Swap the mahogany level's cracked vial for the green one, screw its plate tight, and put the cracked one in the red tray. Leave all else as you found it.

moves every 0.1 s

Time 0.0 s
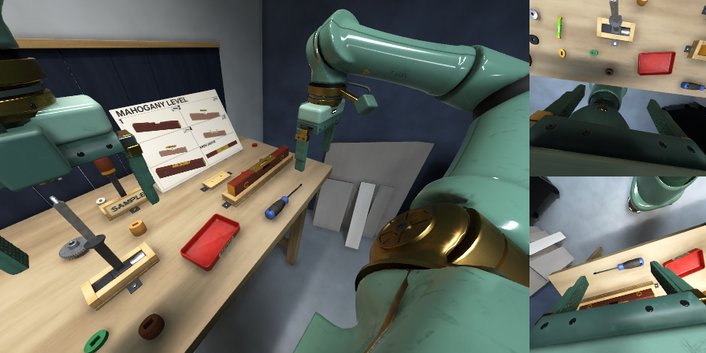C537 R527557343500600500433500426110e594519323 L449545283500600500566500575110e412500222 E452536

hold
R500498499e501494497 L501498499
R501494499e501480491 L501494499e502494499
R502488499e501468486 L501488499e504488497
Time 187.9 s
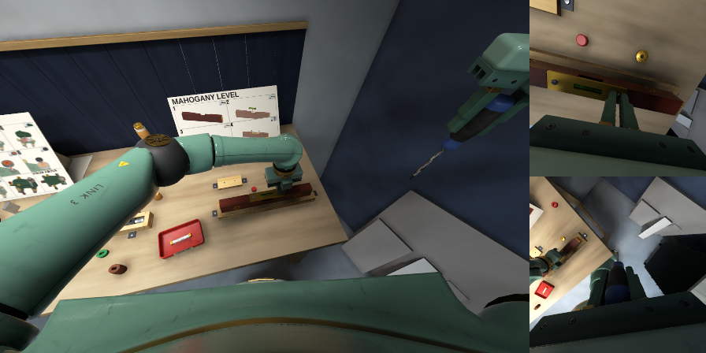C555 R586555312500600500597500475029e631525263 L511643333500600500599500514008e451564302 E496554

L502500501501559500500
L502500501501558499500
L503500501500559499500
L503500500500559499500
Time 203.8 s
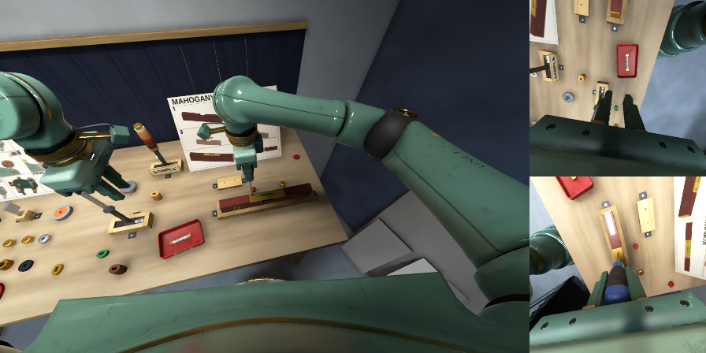C555 R486604326500600500483500599029e556558313 L416591300500600500517500401021e363531251 E496554

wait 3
R501500499
hold
R500501499
R500501499
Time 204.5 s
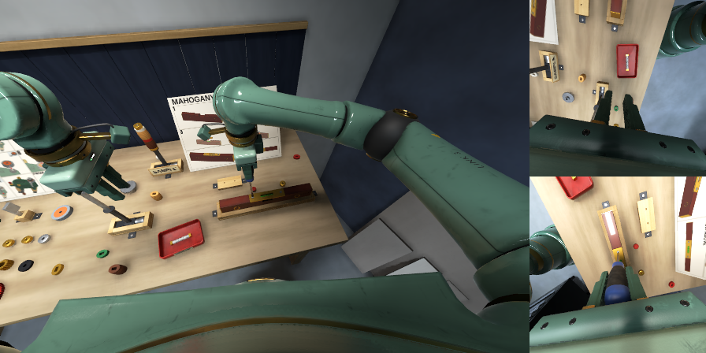C555 R486605326500600500483500599029e556558313 L416591300500600500517500401021e363531251 E496554

R500502499
R500503499
hold
hold
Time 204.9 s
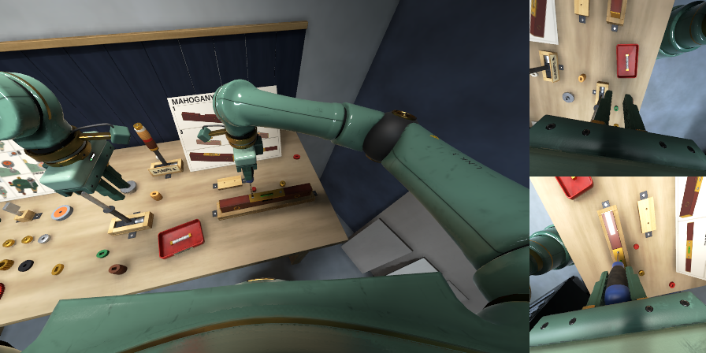C555 R486605326500600501483499599029e555559313 L416591300500600500517500401021e363531251 E496554

R500500500500523500500
R500500501500547501500
R501500501500557501500
R501500501500558500500
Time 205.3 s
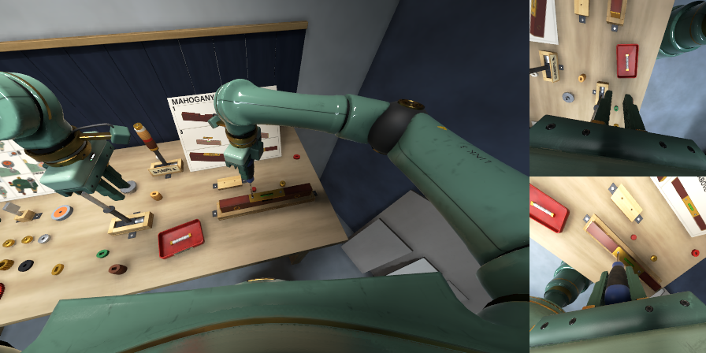C555 R486605327500600500536500593029e556555314 L416591300500600500517500401021e363531251 E496554

R501500501500558500500
R501500501501558500500
R502500500501557500500e501488502
R502500500500558500500
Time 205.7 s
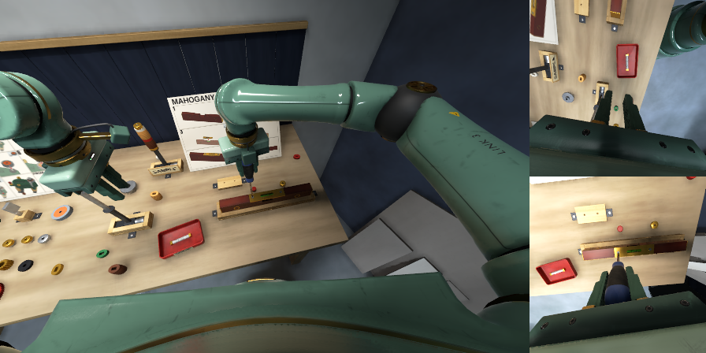C555 R486605327500600501594500534029e557548315 L416591300500600500517500401021e363531251 E496554

R502500500500558501500
R502500500500555500500
R502500499501545500500
R501500499500533500500
